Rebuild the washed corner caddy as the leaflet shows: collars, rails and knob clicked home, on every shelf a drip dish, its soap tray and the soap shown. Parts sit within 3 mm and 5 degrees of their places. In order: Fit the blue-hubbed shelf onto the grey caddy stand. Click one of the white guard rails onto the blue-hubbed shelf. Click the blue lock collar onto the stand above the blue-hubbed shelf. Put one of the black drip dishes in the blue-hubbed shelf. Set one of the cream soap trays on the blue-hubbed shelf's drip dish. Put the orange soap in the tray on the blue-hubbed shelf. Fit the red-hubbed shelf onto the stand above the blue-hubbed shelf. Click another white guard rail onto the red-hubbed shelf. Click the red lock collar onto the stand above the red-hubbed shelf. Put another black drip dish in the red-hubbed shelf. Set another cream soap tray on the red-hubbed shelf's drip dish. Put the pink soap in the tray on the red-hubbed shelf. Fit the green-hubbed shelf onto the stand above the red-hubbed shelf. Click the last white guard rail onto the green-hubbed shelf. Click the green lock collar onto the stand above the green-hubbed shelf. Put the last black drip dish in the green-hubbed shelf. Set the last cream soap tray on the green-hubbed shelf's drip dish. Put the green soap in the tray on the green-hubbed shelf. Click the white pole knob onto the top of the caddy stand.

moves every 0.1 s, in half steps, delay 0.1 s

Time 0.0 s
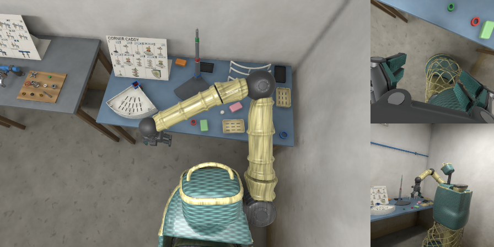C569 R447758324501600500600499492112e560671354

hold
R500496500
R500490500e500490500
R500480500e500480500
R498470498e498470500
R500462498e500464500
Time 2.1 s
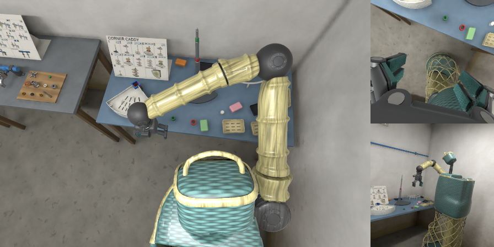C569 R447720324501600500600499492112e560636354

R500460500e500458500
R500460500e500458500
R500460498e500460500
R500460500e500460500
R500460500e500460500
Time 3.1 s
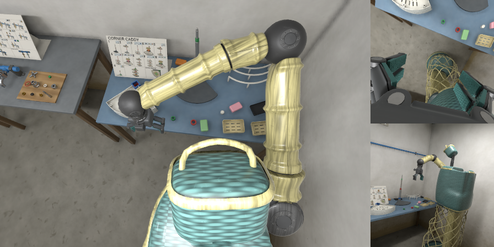C569 R447700324501600500600499492112e560614354

hold
hold
hold
B500500502
B500500508
B500500517
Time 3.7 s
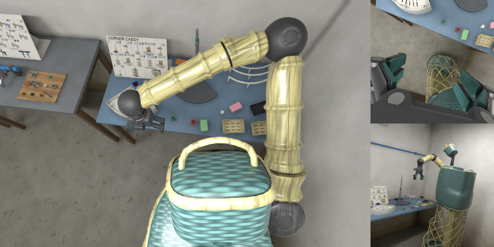C569 R447699324501600500600499492112e559613355

B500500527
B500500535
B500500543
B500500551
R498500498 B500500558
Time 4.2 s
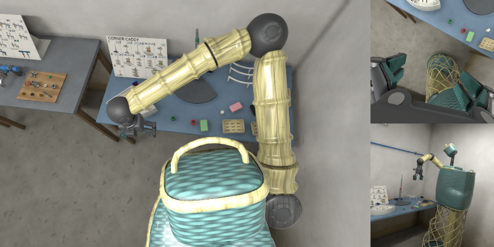C569 R437699316501600500600499503112e545613360

B500500564
B500500569
B500500574
B500500577
R498500499 B500500579
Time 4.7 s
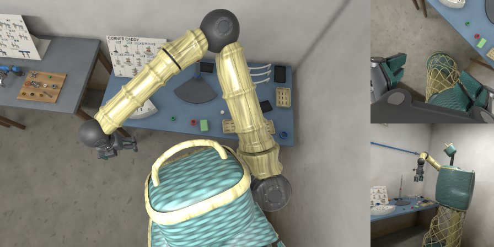C569 R418699296501600500596499528112e512613365

B500500581
B500500581
B500500580
R501498498 B500500578
B500500575
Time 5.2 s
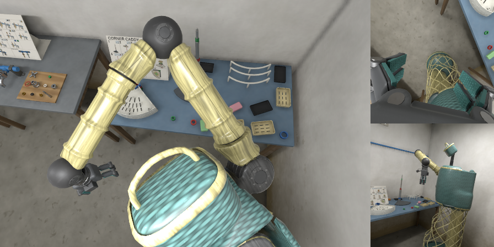C569 R402699267501600500583499555112e471613361

B500500571
R500500500 B500500566
B500500560
B500500553
B500500546
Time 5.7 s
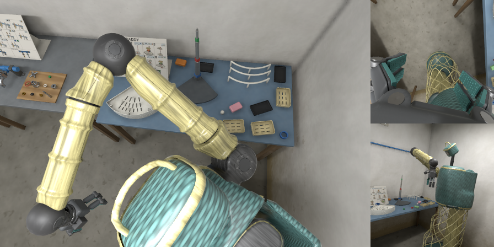C569 R396699238501600501566499575112e439613347

B500500539
R501500502 B500500530
B500500521
B500500512
R501498502 B502500504
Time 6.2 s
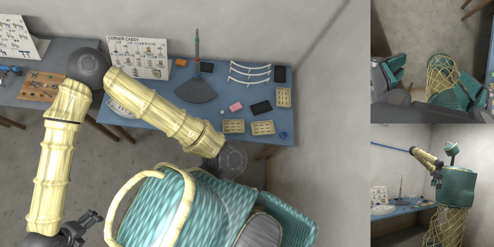C569 R396699224500600501555499583112e424613338

B508500497
R499500503 B518500491
B529500487
B539499483
B547499479
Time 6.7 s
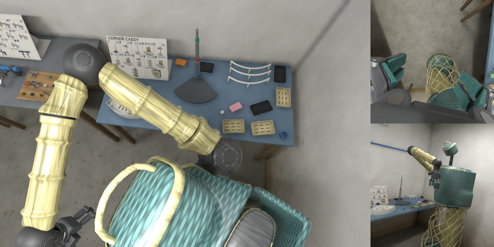C569 R391699229500600501556499583112e419613343

B553499478
B558499475
B561498473
B563498473
B562499476
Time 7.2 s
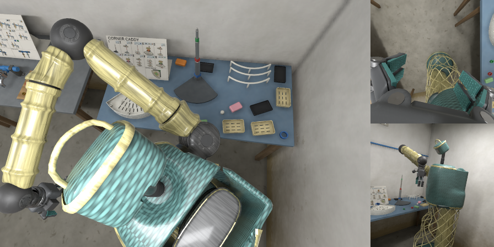C569 R366699257500600501564499577112e406613368

B558499477
B552499477
B545499481
B537499485
B527500489
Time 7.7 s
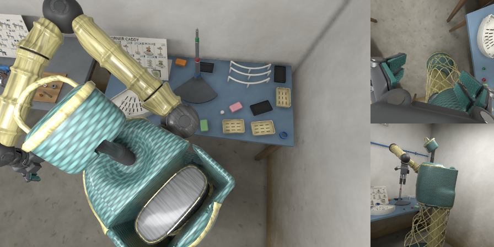C569 R345699287501600500570499571112e394613394

B517500494
hold
hold
hold
hold
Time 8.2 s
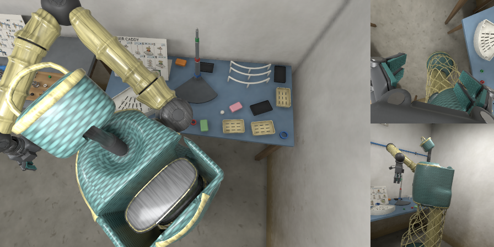C569 R340699295501600500572499570112e391613401

hold
hold
hold
E496501
E476504
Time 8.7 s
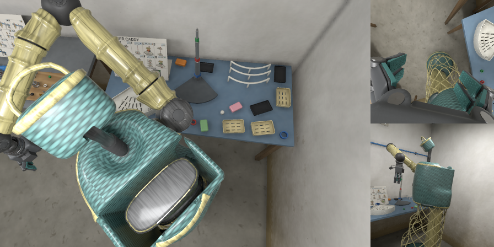C569 R340699295501600501572499570112e391613401

E445510
E415515
E398518
E401517
E424513
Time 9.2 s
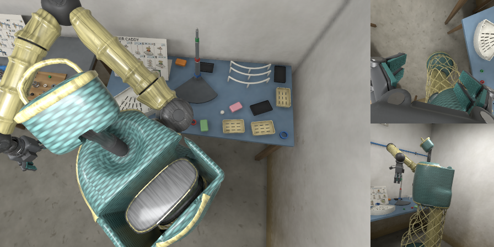C569 R340699295501600501572499570112e391613401

hold
hold
hold
hold
hold
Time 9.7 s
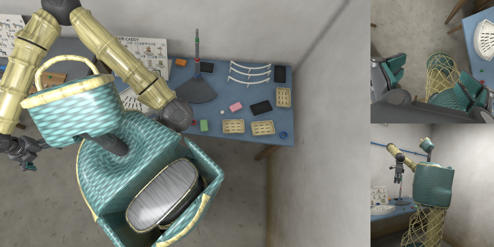C569 R340699295501600501572499570112e391613401

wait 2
R505512516500502500500
R513524540500504500491
R520540567500514500500
R526552588500528500500
R528556595500544500500
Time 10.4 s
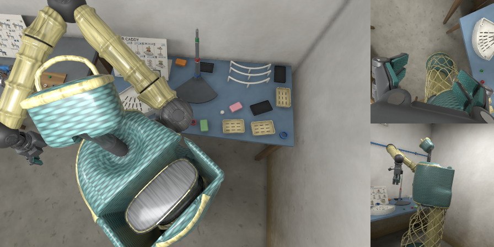C569 R342704303501600501575499566103e395615407

R528558595500554500500
R529558593500560500500
R530558596500562500500
R530556598500562500500
R530558596500562500500
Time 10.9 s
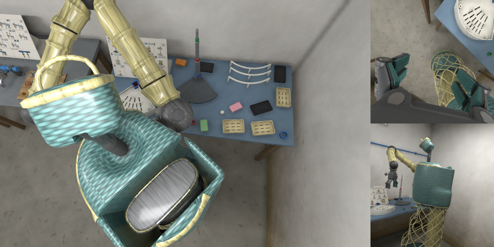C569 R350720330500600500598500521103e412617423

R528558595500562500500
R528558595503562499500
R528558595503562499500
R528558595500562500500
R528560595500562500500
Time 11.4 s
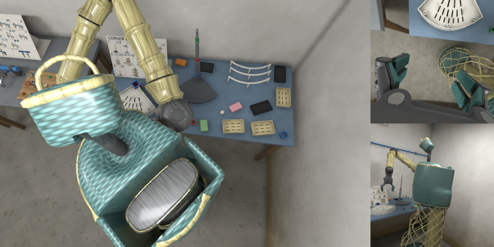C569 R358737356500600500592500462103e429620435

R531560594502562501500
R530562591502562501500
R528564589502562501500
R530568589501562498500
R531570588501562498500
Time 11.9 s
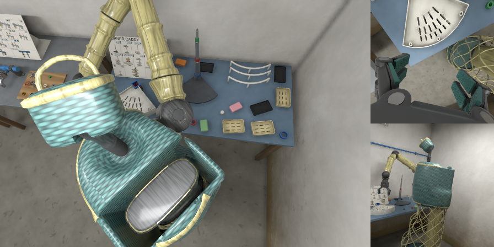C569 R366754382500600499554500416103e444628445

R530572583502562501500
R530574577502558501500
R531576569502550501500e534552526
R529576560502542501500
R526570544500528500500
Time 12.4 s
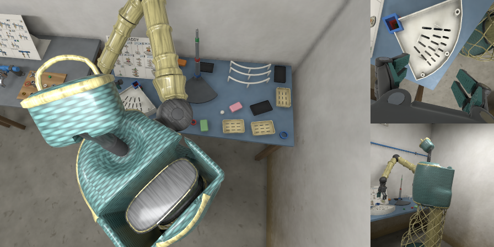C569 R375774404500600499501499400103e456640452

R520562529502516501500
R515546513
R509528505
R504514501500500500500
R500506500
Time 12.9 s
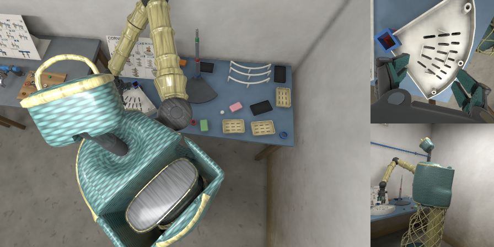C569 R380789412500600500486500401103e458650455

hold
hold
R501498498
hold
R501502498
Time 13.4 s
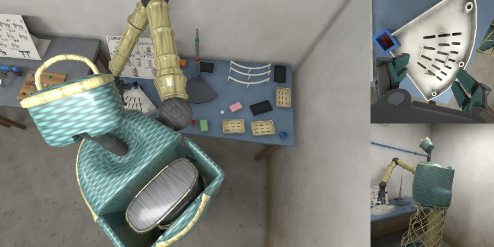C569 R380790412500600500486500401103e457650455

R505516497
R512534495
R516550495
R518558497
R516552497
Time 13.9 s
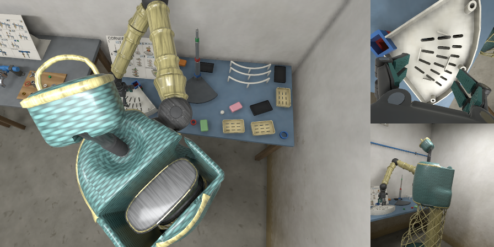C569 R383797411500600500486500401103e456655456

R511542497
R507528498
R504518499
R503510499501500498500
hold
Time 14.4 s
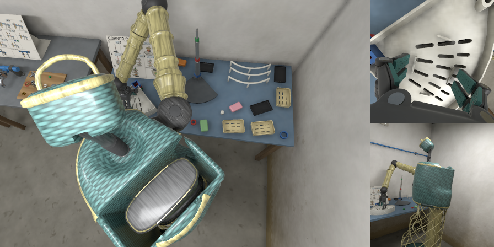C569 R385807411500600500486500401103e454662457

R501500498500500500500
R501498498500500500472
hold
hold
hold
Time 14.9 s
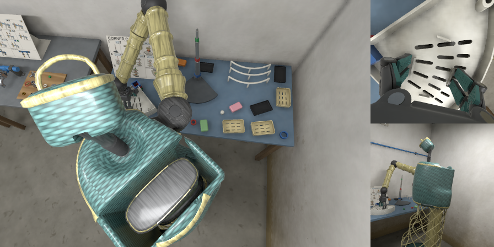C569 R386808410501600500486500401090e453662457

hold
hold
R500482500
R501462498e523476501
R499452496
R500454494
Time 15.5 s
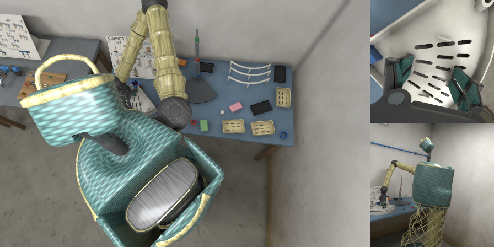C569 R386804410501600500486500401090e456660457

R498460487500500500500
R498464480
R499472470
R500478462
R498484453
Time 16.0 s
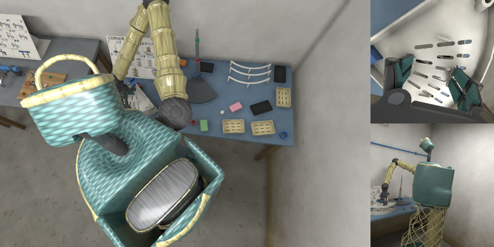C569 R386794406500600500486500401090e457653456

R497486451
R499490458
R501492471
R500496485
hold
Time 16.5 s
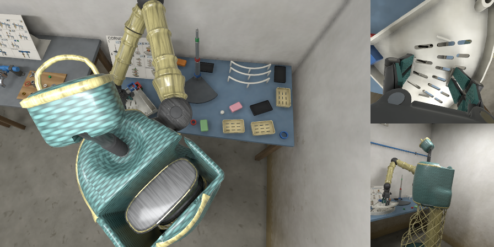C569 R385790395500600500486500401090e452652455

hold
hold
R500498500
hold
hold
R498498499
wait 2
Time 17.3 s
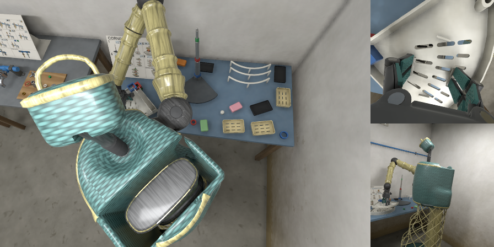C569 R385790395500600500486500401090e451652455

hold
hold
R500498500500496500500
R500498500500488500500e506502502
R500498500500480500500
R501500498500472500500e504506501
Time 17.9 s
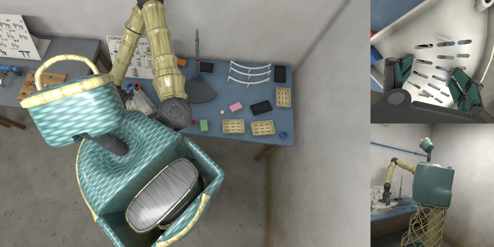C569 R385790395500600500493500400090e452652455

R499498497500466500500e504510501
R498498499500460500500e504508501
R498498499500456500500e502502501
R500498500500454500500e506504502
R500498500500454500500e506504502
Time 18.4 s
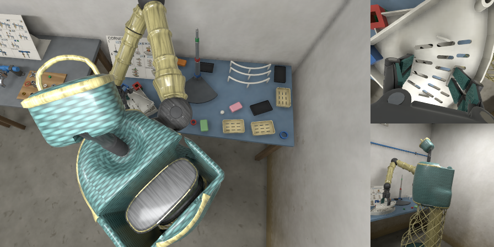C569 R385790395500600500530500405090e452653455

R500498500500456500500e504506501
R500500500500456500500e504508501
R500500500502460501500
R500498500501466503500e506500502
R499498497500472500500e509506505
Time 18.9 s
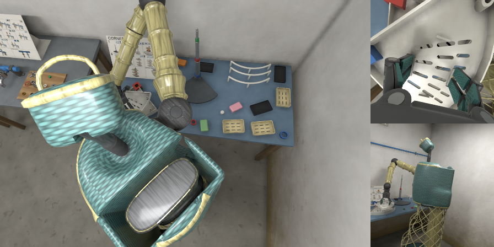C569 R385790395500600500566500425090e453654455

R501500498500478500500
R500500500500486500500
hold
hold
R500498500500500500500
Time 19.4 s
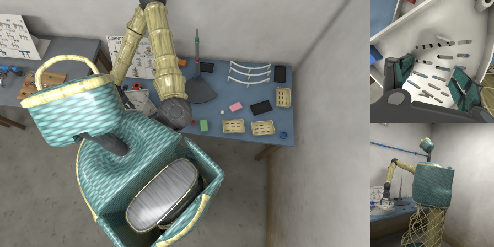C569 R385790395500600500576500435090e454654456

hold
hold
B501500497
B501500490
B500500480
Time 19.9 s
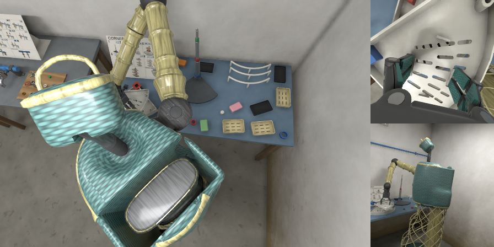C569 R386790395500600500576500434090e454654456

R502498499 B500500470
B500500461
B500500453
B500500445
R502498500 B500500438
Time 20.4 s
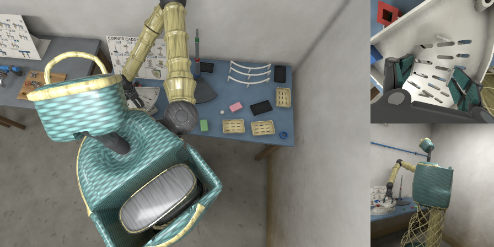C569 R403790403500600500566500424090e476654454

B500500433
B500500428
B500500424
B500500422
B500500420
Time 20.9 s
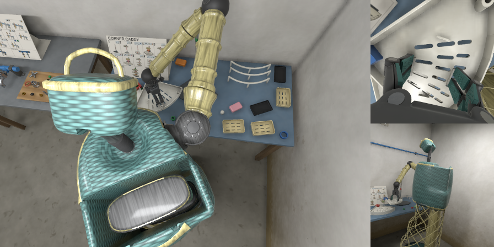C569 R438790411500600500543500410090e521654440

B500500420
B500500421
B500500423
B500500426
B500500431
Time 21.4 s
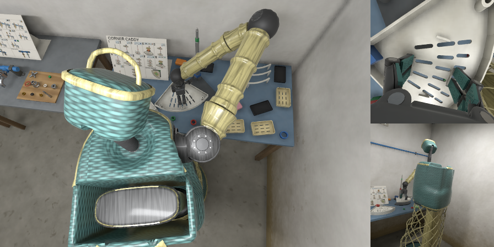C569 R477790408500600500514500401090e566654411

B500500437
B500500443
B500500451
B500500459
B500500467
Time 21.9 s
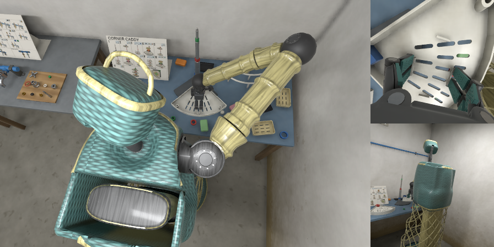C569 R505790398500600500492500400090e593654380

B501500476
R496500501 B501500486
hold
hold
hold
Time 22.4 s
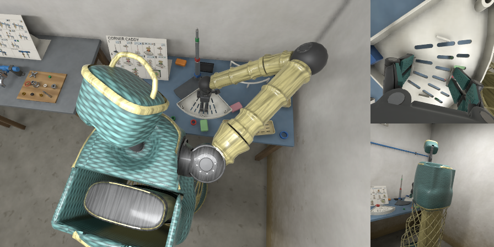C569 R512790395500600500486500401090e600654369

hold
R498478501
R497454505
R493424511
R492400515
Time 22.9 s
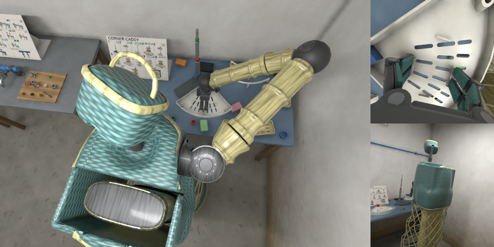C569 R511784396500600500486500401090e600651368

R492384515e507430458
R492378515e510434453
R493376516
R493374516
R490374516
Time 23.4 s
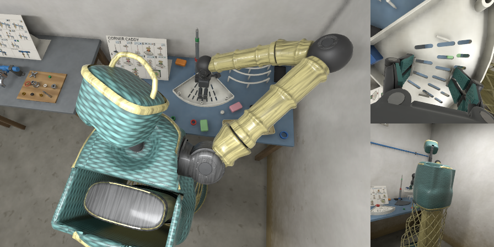C569 R509752400500600500486500401090e602632357

R490374516
R491374518
R493374519
R491374520
R488374523e491464471
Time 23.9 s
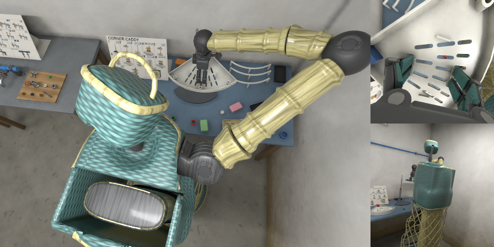C569 R507717404500600500486500401090e601616344

R486376524
R488382526
R487394529
R485412528
R483436532
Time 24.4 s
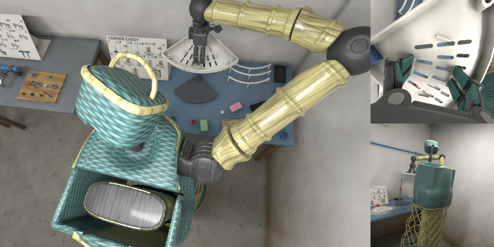C569 R504686411500600500486500401090e598606338

R484460534
R481492539
R479520543
R479542541
R484550531
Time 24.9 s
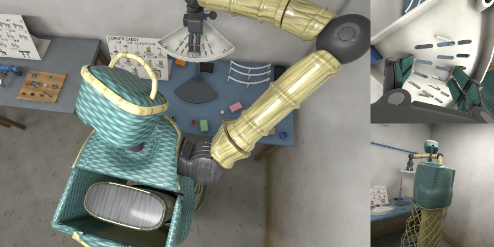C569 R499682422500600499486499401090e590603344

R491540518
R497526505
R499512498
hold
hold
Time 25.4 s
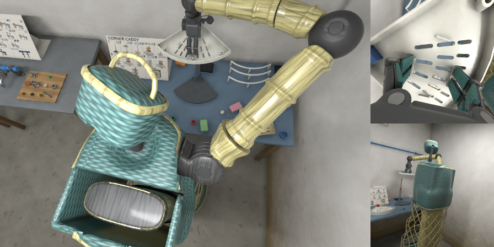C569 R497691425500600500486500401090e588606350

hold
hold
hold
R499500498
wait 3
R498518501
R497542503
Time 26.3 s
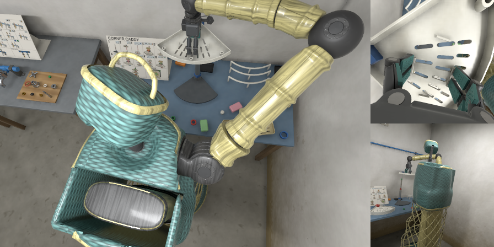C569 R497691425500600500486500401090e588606350

R497566503500498500500
R497580503
R498584501
R498584501
R497586500
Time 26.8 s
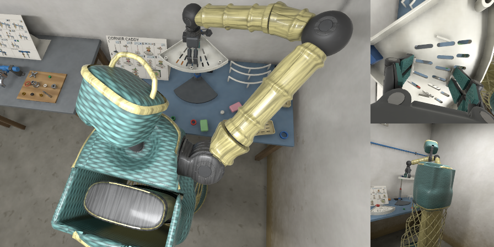C569 R497711426500600499487500401090e588612357

R499586498
R500584500
R500584500
R499586498
R499586498
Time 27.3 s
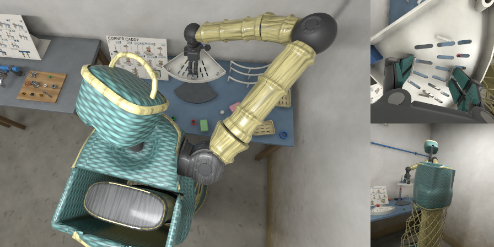C569 R497736426500600499487499401090e586621366

R499580498
R500574500
R500562500
R499548498
R499532498
